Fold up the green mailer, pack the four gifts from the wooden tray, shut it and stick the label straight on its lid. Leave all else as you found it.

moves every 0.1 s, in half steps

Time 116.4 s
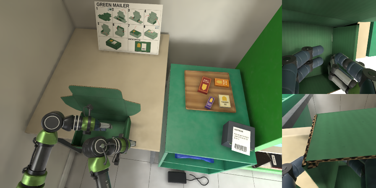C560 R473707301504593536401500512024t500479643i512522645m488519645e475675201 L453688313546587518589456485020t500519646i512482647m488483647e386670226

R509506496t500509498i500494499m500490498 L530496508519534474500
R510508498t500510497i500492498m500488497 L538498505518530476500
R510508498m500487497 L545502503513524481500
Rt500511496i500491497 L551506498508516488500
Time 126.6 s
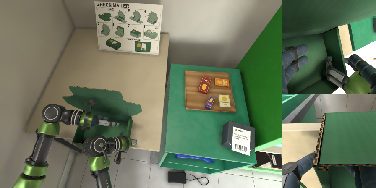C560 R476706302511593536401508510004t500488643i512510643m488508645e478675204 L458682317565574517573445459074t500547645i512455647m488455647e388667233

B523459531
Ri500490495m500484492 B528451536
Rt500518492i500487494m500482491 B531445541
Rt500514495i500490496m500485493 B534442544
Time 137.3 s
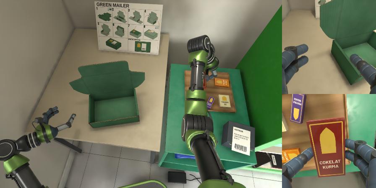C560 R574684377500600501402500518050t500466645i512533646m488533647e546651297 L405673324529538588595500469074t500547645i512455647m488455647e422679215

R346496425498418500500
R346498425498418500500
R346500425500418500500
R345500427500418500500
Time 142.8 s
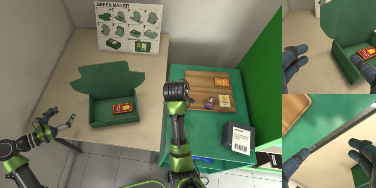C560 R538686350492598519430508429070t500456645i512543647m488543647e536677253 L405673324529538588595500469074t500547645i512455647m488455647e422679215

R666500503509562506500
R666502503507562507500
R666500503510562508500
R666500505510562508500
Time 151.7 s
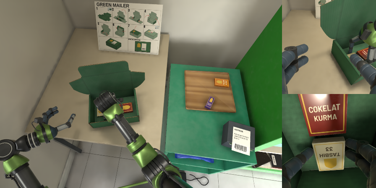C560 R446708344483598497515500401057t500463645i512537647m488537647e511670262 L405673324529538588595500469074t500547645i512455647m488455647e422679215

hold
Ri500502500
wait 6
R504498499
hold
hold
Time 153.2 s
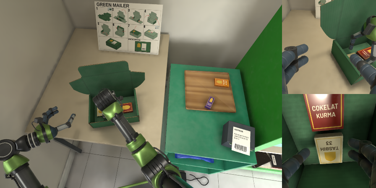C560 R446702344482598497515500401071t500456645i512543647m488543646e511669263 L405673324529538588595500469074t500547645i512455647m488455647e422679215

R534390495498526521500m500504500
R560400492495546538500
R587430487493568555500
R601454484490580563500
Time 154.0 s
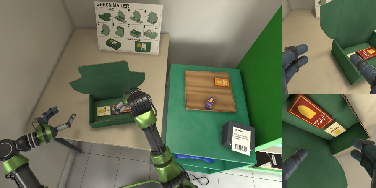C560 R470681341436574521450480416078t500452645i512547647m488547647e529678246 L405673324529538588595500469074t500547645i512455647m488455647e422679215

R610484480484588573500
R608484480484588573500
R608484480484588573500
R608482480484588573500
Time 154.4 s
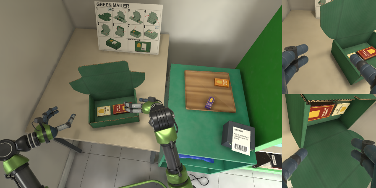C560 R488677339428548550430448451078t500452645i512547647m488547647e538680228 L405673324529538588595500469074t500547645i512455647m488455647e422679215

R610484480486588572500
R609484482486586572500
R608488491488586574500
R606492501490586573500
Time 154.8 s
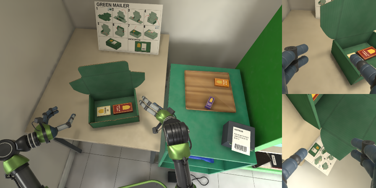C560 R506674337446527580444418490078t500452645i512547647m488547647e540678212 L405673324529538588595500469074t500547645i512455647m488455647e422679215

R605498516491588575500
R602504529493586575500
R602510541493586577500
R601514547495586576500
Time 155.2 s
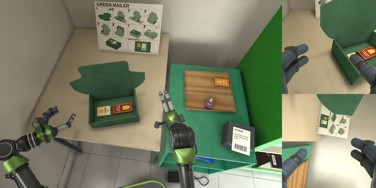C560 R524675341482515597485402513078t500452645i512547647m488547647e539678208 L405673324529538588595500469074t500547645i512455647m488455647e422679215

R602514551497586576500
R600514551499586576500
R600514551501586577500
R598514552502586579500
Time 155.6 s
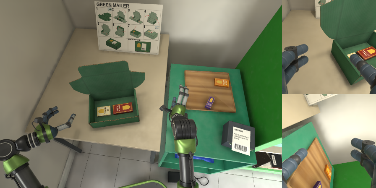C560 R542677350523518596535407509078t500452645i512547647m488547647e538679217 L405673324529538588595500469074t500547645i512455647m488455647e422679215

R600512551504586579500
R598510552506584578500
R600510551506584578500
R600510553507584578500
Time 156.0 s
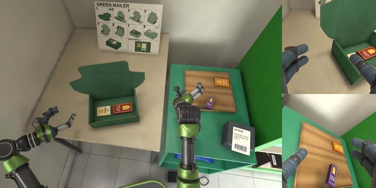C560 R557679358552531580567427485078t500452645i512547647m488547647e538680232 L405673324529538588595500469074t500547645i512455647m488455647e422679215

R598510554507584578500
R600510551507584578500
R600508551507584578500
R600508551507584578500
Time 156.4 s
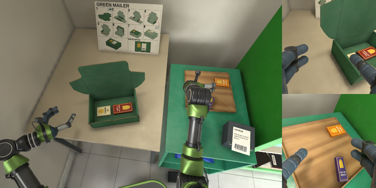C560 R574682366564556552576462447078t500452645i512547647m488547647e541677252 L405673324529538588595500469074t500547645i512455647m488455647e422679215

R600506551505586576500
R598508550503586575500
R597508548501586575500
R597508548499586576500
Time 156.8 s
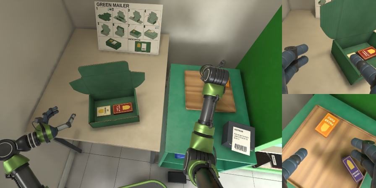C560 R590684375553582524550493414078t500452645i512547647m488547647e550669271 L405673324529538588595500469074t500547645i512455647m488455647e422679215

R599506547497586576500
R597506546496584574500
R587506538497574566500
R569504529498562553500
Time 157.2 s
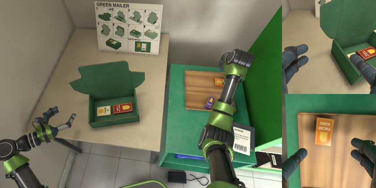C560 R606687383519598503504503400078t500452645i512547647m488547647e565654288 L405673324529538588595500469074t500547645i512455647m488455647e422679215

R544502518498540533500
hold
hold
hold
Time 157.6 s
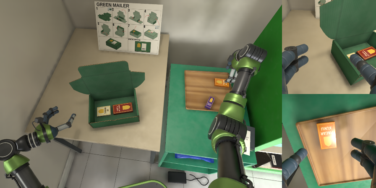C560 R613688386500600500480499402078t500452645i512547647m488547647e571647293 L405673324529538588595500469074t500547645i512455647m488455647e422679215

hold
hold
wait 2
R495496497
hold
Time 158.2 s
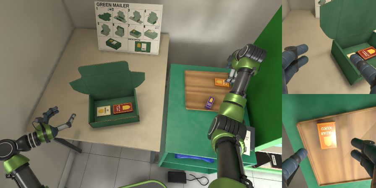C560 R613688386500600500481500402078t500452645i512547647m488547647e570647293 L405673324529538588595500469074t500547645i512455647m488455647e422679215

hold
hold
hold
R500520500t500501500i500499500m500499500
R500544502500498500500
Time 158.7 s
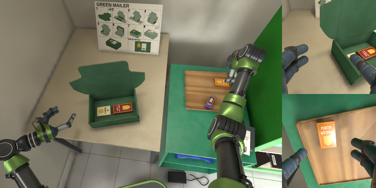C560 R613688386500600500481500402078t500452645i512547647m488547647e570647293 L405673324529538588595500469074t500547645i512455647m488455647e422679215

R500570502
R500582502500496500500
R500578502
R500566500
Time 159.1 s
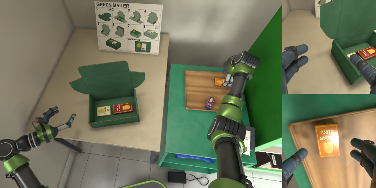C560 R613701387500600499482499402077t500453645i512546647m488546647e570647292 L405673324529538588595500469074t500547645i512455647m488455647e422679215

R500550498502500500500
R499538496
R499524496
hold
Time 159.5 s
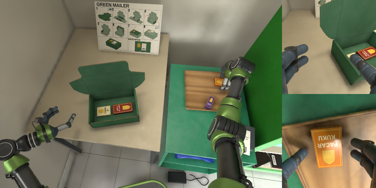C560 R613708387500600500482500402077t500453645i512546647m488546647e570647292 L405673324529538588595500469074t500547645i512455647m488455647e422679215

hold
R498498498t500505500i500496500m500496500
Ri500495500m500495500
Rt500506500i500495500m500495500
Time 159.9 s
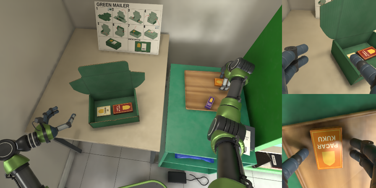C560 R613709387500600500482500402073t500455645i512545647m488545647e570647292 L405673324529538588595500469074t500547645i512455647m488455647e422679215

Rt500505500i500495500m500495500
Rt500505500i500495500m500495500
Rt500505500i500495500m500495500
Rt500505500i500495500m500495500
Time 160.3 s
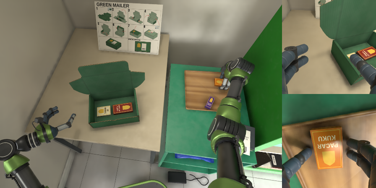C560 R613709387500600500482500402060t500461645i512538647m488538647e570647292 L405673324529538588595500469074t500547645i512455647m488455647e422679215

Rt500505500i500495500m500495500
Rt500505500i500495500m500495500
Rt500505500i500495500m500495500
Rt500505500i500495500m500495500
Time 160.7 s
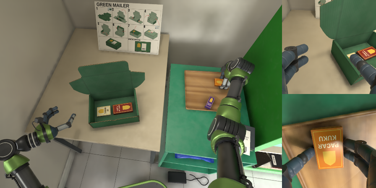C560 R613709387500600500482500402049t500467645i512533647m488533647e570647292 L405673324529538588595500469074t500547645i512455647m488455647e422679215

Rt500505500i500495500m500495500
Rt500502500i500498500m500498500
Rt500508498i500494499m500494499
Rt500514496i500489497m500490497
Rt500516496i500488497m500488497
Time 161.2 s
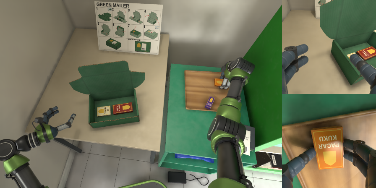C560 R613709387500600500482500402045t500469645i512531647m488531646e570647292 L405673324529538588595500469074t500547645i512455647m488455647e422679215

Ri500487497m500487497
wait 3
R500472498
R500444498
R498410498
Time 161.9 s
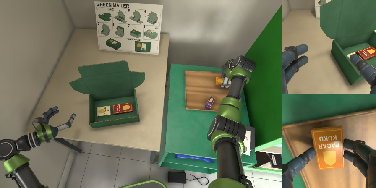C560 R613704387500600500482500402045t500469645i512531647m488531646e570648292 L405673324529538588595500469074t500547645i512455647m488455647e422679215

R491390496500498500500
R464388485500488500500
R433398473500476500500
R393432456498460500500
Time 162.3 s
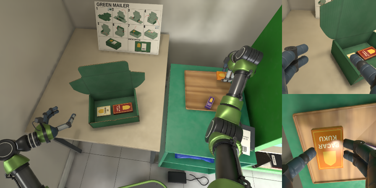C560 R607687384500600501490501400045t500469645i512531647m488531646e568650291 L405673324529538588595500469074t500547645i512455647m488455647e422679215

R365460446498448500500
R343486438498442500500
R336496435498438502500
R336500435498438502500
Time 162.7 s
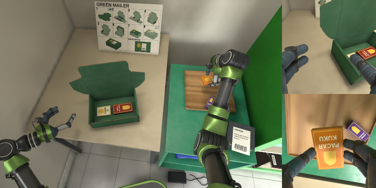C560 R582684375501600500522500403045t500469645i512531647m488531646e559660283 L405673324529538588595500469074t500547645i512455647m488455647e422679215

R336500435498438502500
R336500435498438502500
R336500435498438502500
R336500435498438502500
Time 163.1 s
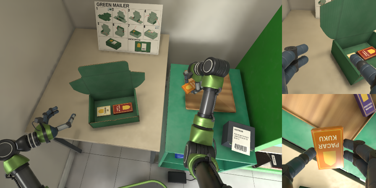C560 R555684364500600500555500416045t500469645i512531647m488531646e549667275 L405673324529538588595500469074t500547645i512455647m488455647e422679215

R336500437498438500500
R336500435498438500500
R334500437498438502500
R334500437498438502500
